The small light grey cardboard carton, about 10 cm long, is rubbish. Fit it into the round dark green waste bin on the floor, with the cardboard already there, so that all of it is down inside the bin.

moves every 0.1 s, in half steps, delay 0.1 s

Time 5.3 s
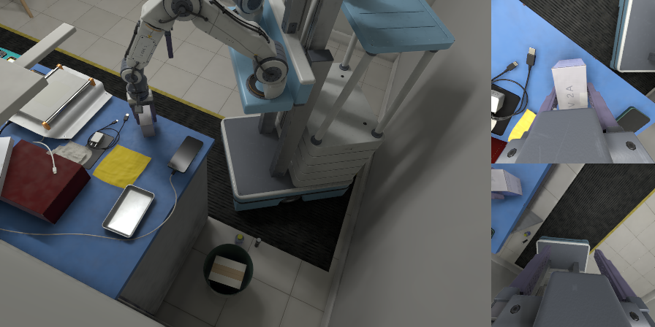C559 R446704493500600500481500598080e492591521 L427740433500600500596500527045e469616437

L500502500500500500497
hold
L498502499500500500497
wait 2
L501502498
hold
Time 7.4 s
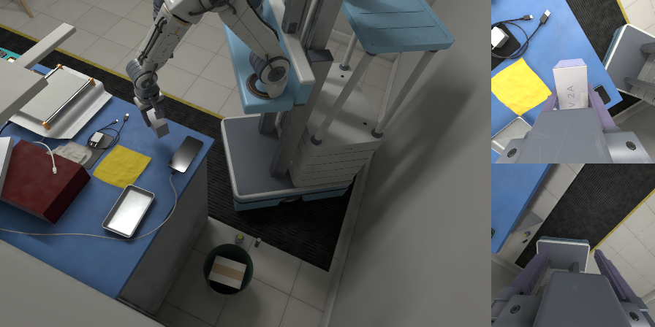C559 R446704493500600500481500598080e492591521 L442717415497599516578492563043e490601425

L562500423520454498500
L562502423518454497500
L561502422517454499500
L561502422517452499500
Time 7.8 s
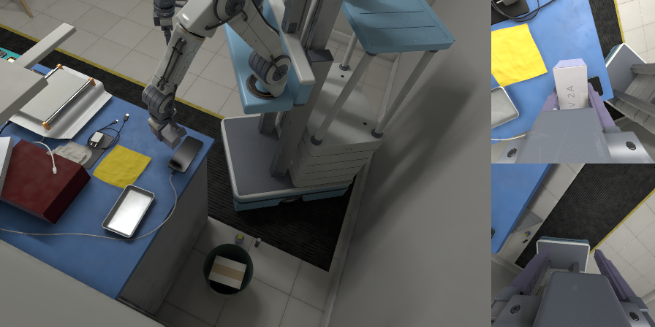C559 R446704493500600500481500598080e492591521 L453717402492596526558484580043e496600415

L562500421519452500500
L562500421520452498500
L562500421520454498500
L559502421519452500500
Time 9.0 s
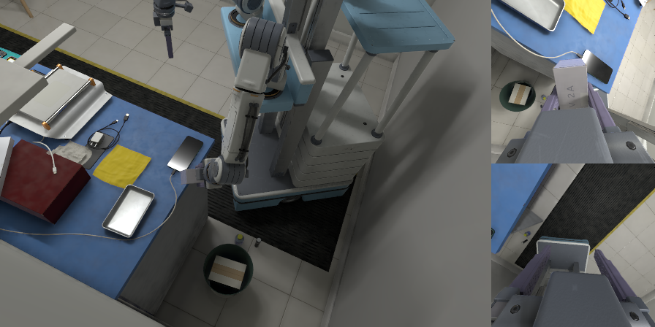C559 R446704493500600500481500598080e492591521 L483716363465585538484454587043e518609388

L558520418520454498500
L557528420519454500500
L555538424519452500500
L552550429519452500500
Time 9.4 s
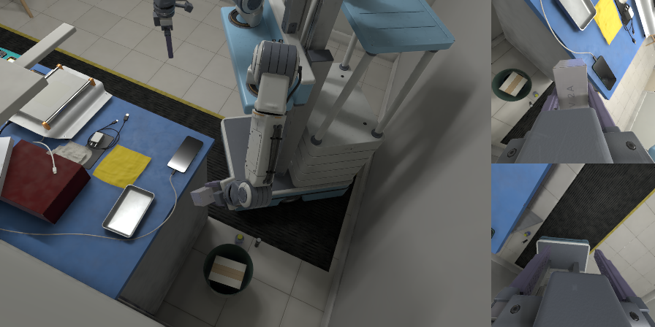C559 R446704493500600500481500598080e492591521 L492718349455581537461445574043e526617379

L547562433519452500500
L542572441517452499500
L535582449517452499500
L529590457517454499500
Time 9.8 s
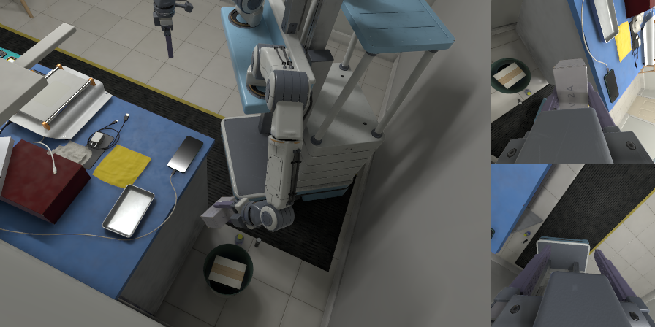C559 R446704493500600500481500598080e492591521 L500727338445577532444438554043e534628371

L522598464517456499500
L515604472517460499500
L509614482512470500500
L506620490506484499500
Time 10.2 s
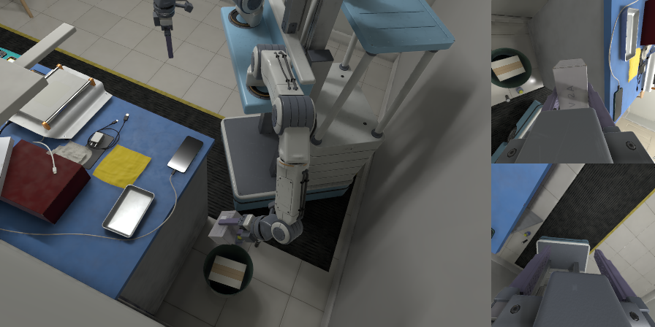C559 R446704493500600500481500598080e492591521 L504743332439575525432434532043e539642366

L505608496
L501588498
L500556500
hold
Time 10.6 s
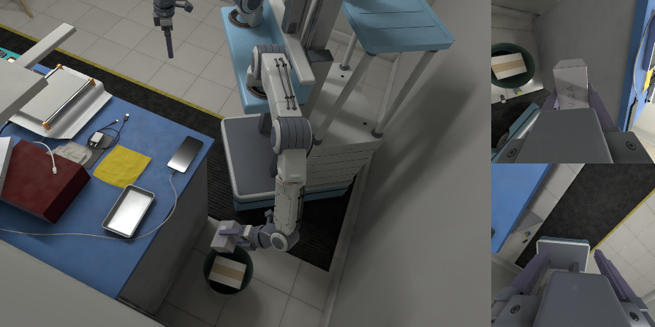C559 R446704493500600500481500598080e492591521 L505760330437575522430433525043e541656362

hold
hold
hold
R500504500 L501504498
R500510500e500506500 L501508498e500506500
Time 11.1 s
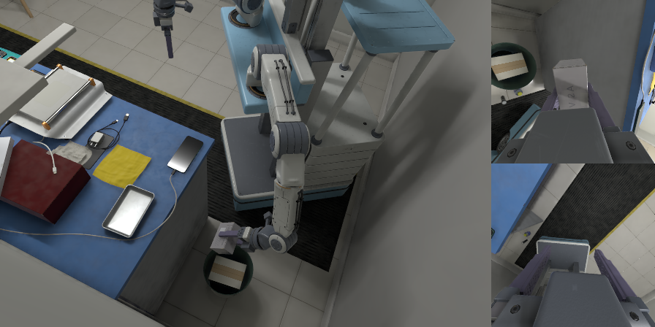C559 R446704493500600500481500598080e492591521 L505764331437575522430434525043e541659362

R500518500e502516501 L500518500e500516500
R500528500e502526501 L500526500e500524500
R500536500e502536501 L500536500e500534500
R500546500e502544501 L500544500e500542500
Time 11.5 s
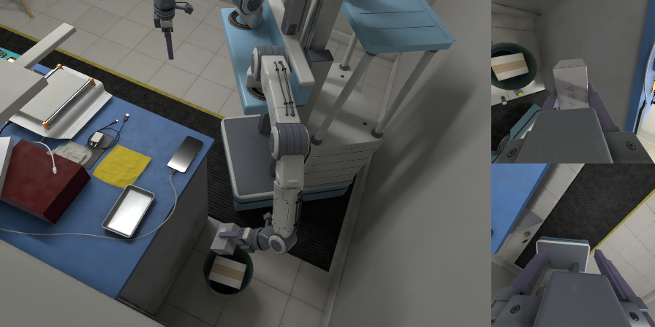C559 R446706493500600500481500598080e492593521 L505766331437575522430434525043e541661362

R500556500e500552500 L500556500e500552500
R500564500e497556498 L500564500e500562500
R498570499e493558496 L500570500e501566498
R498564499e497556498 L500564500e500562500
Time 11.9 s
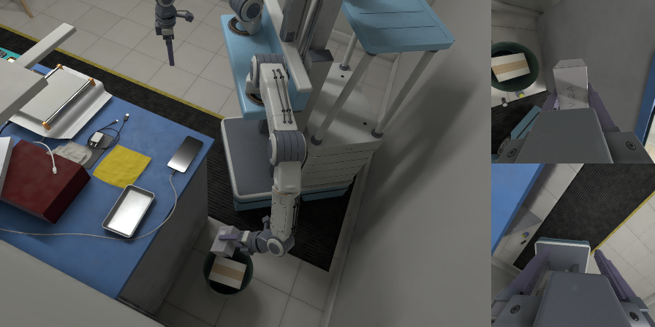C559 R446714493500600500481500598080e492601520 L505774331437575522430434525043e541670362

R500562500e498556499 L500562500e500560500
R500558500e502554501 L501558498e500556500
R501558498e502554501 L500558500e500556500
R501554498e502554501 L500554500e500552500
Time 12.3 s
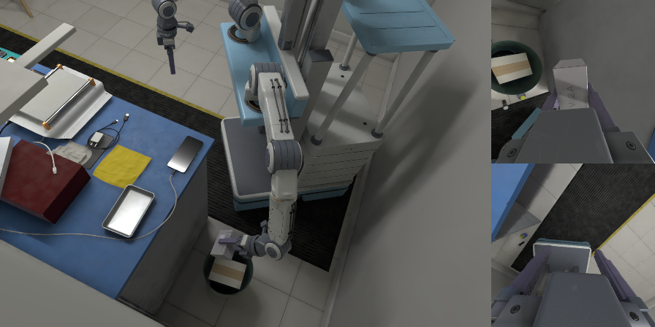C559 R446725493500600500481500598080e491610520 L505785331437575522430433525043e541680362

R501556498e502554501 L500556500e500554500
R498554499e503554502 L498554499e500552500
R498556499e502556501 L500558500e500554500
R500558500e500556500 L500558500e500556500
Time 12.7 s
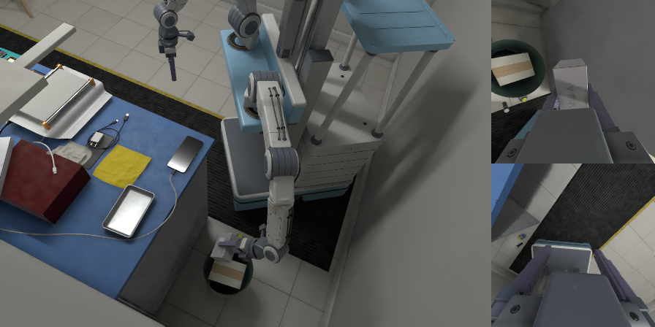C559 R446734493500600500481500598080e491619520 L505794331437575522430434525043e541689362

R500558500e500554500 L500558500e500556500
R500556500e502554501 L500556500e500554500
R500558500e500554500 L500558500e500556500
R500556500e502554501 L501556498e500554500
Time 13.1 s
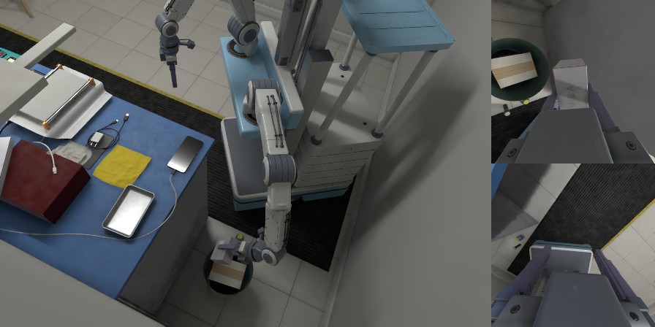C559 R446743493500600500481500598080e491628520 L505803331437575522430434525043e541698362

R500556500e502554501 L501554498e500552500
R500556500e502554501 L500556500e500554500
R500554500e502554501 L500554500e500552500
R500556500e500554500 L500556500e500554500
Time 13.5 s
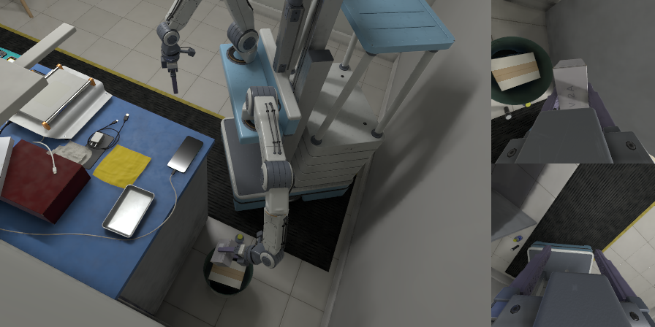C559 R446752493500600500481500598080e491637520 L505812330437575522430434525043e541707362

R500554500e502552501 L500554500e500552500
R500556500e500552500 L500554500e500552500
R500556500e500552500 L500556500e500552500
R500556500e500552500 L500556500e500552500
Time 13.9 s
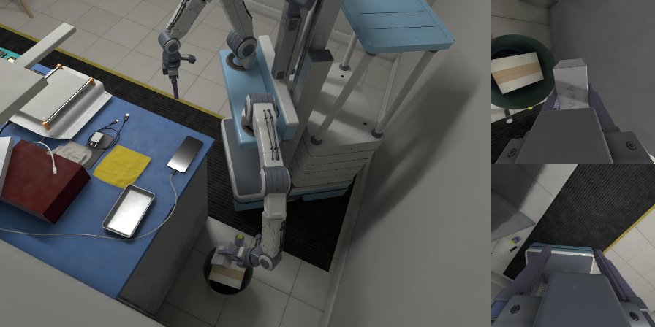C559 R446761493500600500481500598080e491646520 L505821331437575522430433525043e541716362

R498554499e502552501 L500554500e500552500
R498554499e502554501 L498554499e500552500
R499556497e502554501 L498556499e500554500
R501556498e502554501 L500556500e500554500
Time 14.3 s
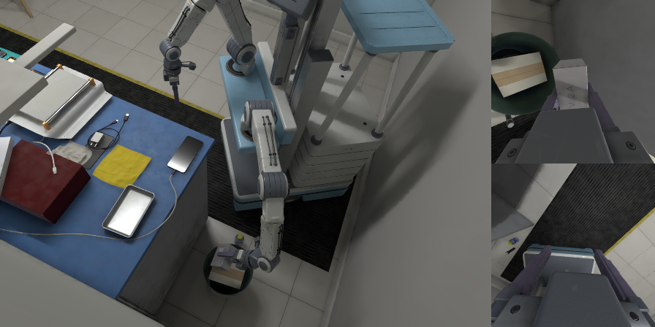C559 R446770493500600500481500598080e491655520 L505829331437575522430434525043e541725362

R501556498e502554501 L500556500e500554500
R500554500e503554502 L500554500e502552501
R500550500e505554503 L501550498e502548501
R500544500e508550505 L501544498e502542501
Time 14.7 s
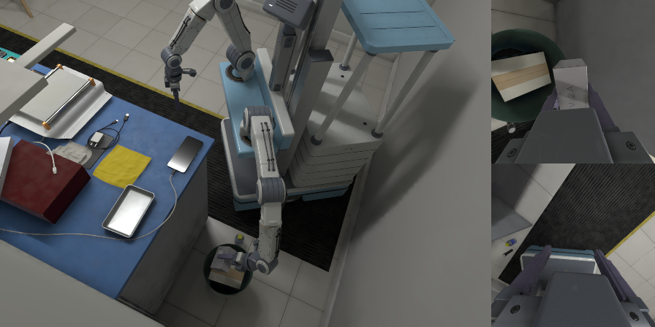C559 R446779493500600500481500598080e491664520 L505838331437575522430434525043e541734362

R500534500e507540504 L500534500e502532501
R500524500e503526502 L500524500
R500514500
hold
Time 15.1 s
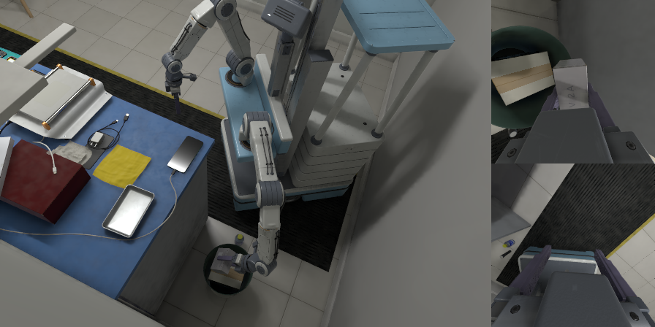C559 R446784493500600500481500598080e492671521 L505844331437575522430434525043e541740362

hold
hold
hold
L500524500
L500546500
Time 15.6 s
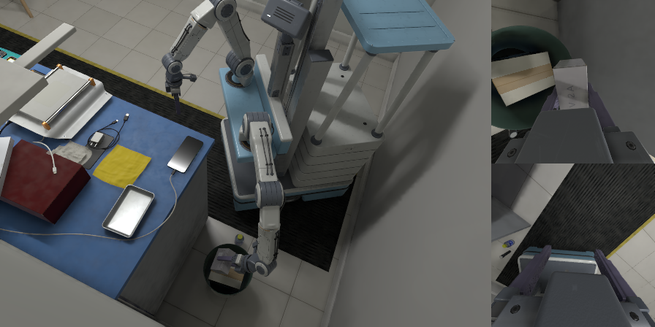C559 R446785493500600500481500598080e492672521 L505845330437575522430434525043e541740362

L499570502502500501500
L497582501
L497584501
L497582501
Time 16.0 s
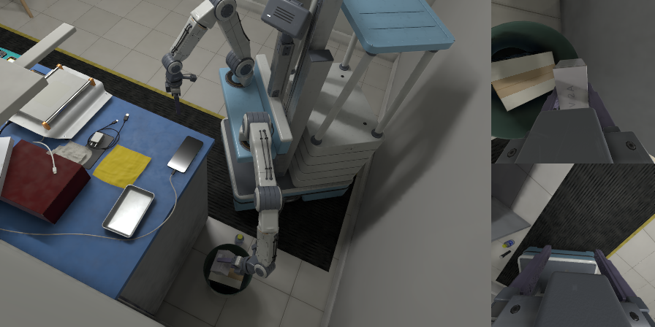C559 R446785493500600500481500598080e492672521 L505854331437574523430433525043e541749361

L498574499
L500568500
L500556500
L500548500
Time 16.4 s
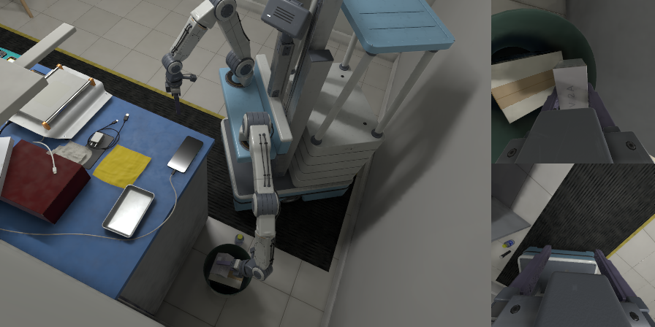C559 R446785493500600500481500598080e492672521 L505866331437574523430433525043e541763362

L498538499
L498530499
hold
L500510500
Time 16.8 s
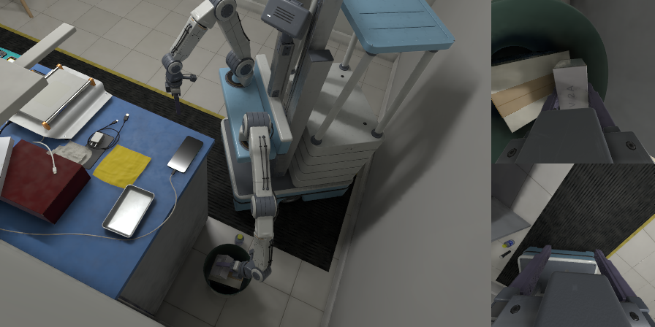C559 R446785493500600500481500598080e492672521 L505873331437574523430433525043e540770364

hold
hold
hold
L500502500500500500537
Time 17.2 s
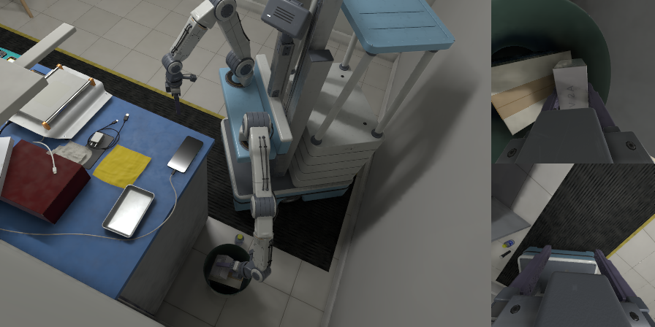C559 R446785493500600500481500598080e492672521 L505874331437574523430433525043e540772364

hold
hold
hold
L506504499
L513506494499500494500
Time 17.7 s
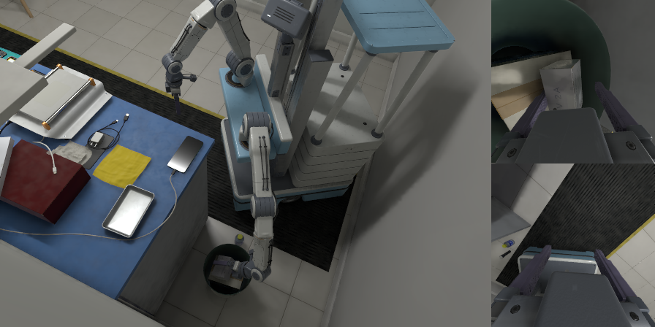C559 R446785493500600500481500598080e492672521 L505874331437574523430433525080e540771364

L522506491496500488500
L528506489493500484500
L531508489493500484500
L530508490495500485500
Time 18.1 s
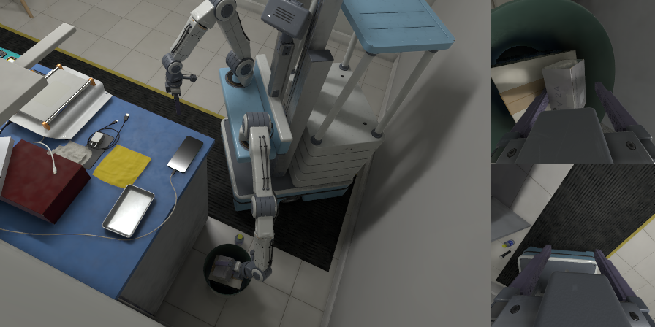C559 R446785493500600500481500598080e492672521 L507874330441578521427437526080e541770364

L528498489496500488500
L527480491
L527454491
L524426492
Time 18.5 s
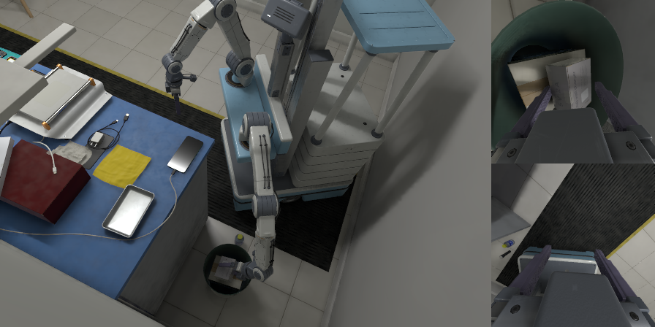C559 R446785493500600500481500598080e492672521 L512874328446582519423443528080e541766363

L519404493
L510390495
L506386499
L502386501
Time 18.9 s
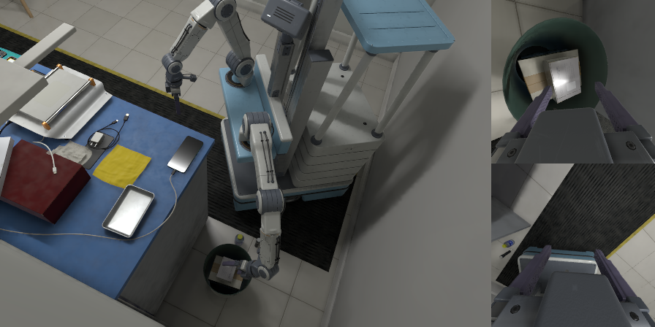C559 R446785493500600500481500598080e492672521 L516859327447583518422444528080e543751362

L499396502
L500410500
L499436502
L500464500
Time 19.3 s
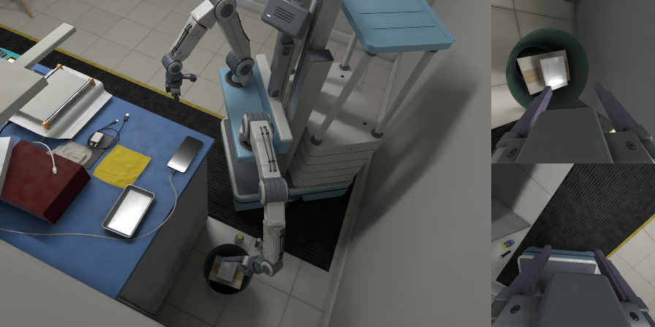C559 R446785493500600500481500598080e492672521 L516841327447583518422444528080e543734363

hold
hold
hold
hold
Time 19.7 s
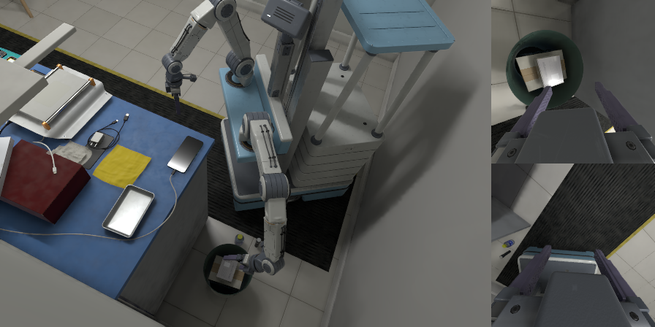C559 R446785493500600500481500598080e492672521 L516836327447583519422444528080e543730364

hold
hold
hold
hold
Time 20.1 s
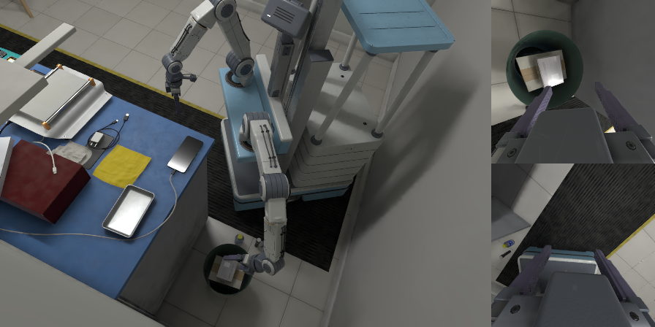C559 R446785493500600500481500598080e492672521 L516836327447583519422444528080e543730364

hold
hold
hold
hold
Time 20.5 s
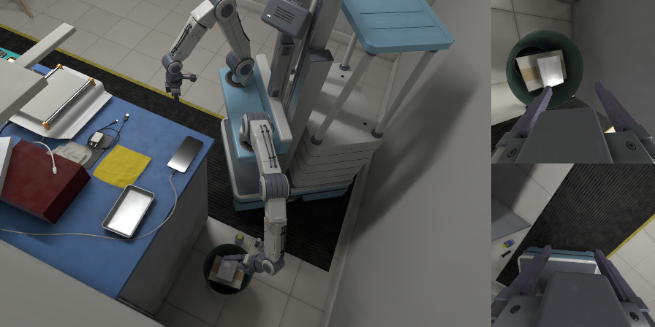C559 R446785493500600500481500598080e492672521 L516836327447583519422444528080e543730364

done
